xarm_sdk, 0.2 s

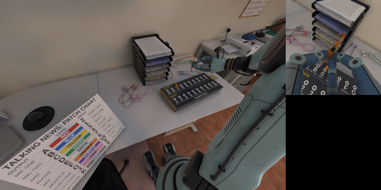R 426 -299 1044, 82 38 -44, 31 -92 -23, 4, tips 0 -20 145, 4 1 146, -6 0 147. Base. Camera 53 184 1393, 58 -21 -79, -34 -94 0
arm.set_servo_cartesian([426.3, -299.3, 1044.5, -152.4, -60.5, -6.0])
arm.set_gripper_position(24)
arm.move_thumb(0.0, -19.9, 145.1)
arm.move_index(3.5, 1.1, 145.8)
arm.move_middle(-6.4, 0.5, 147.4)
base.move(0.0, 0.0, 0.0)

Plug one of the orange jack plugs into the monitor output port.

arm.set_servo_cartesian([448.7, -339.3, 994.2, -158.9, -60.7, -4.9])
arm.set_gripper_position(29)
arm.move_thumb(0.0, -18.9, 145.1)
arm.move_index(-3.4, -1.9, 142.8)
arm.move_middle(4.6, -2.5, 142.4)
base.move(0.1, -0.1, 0.0)
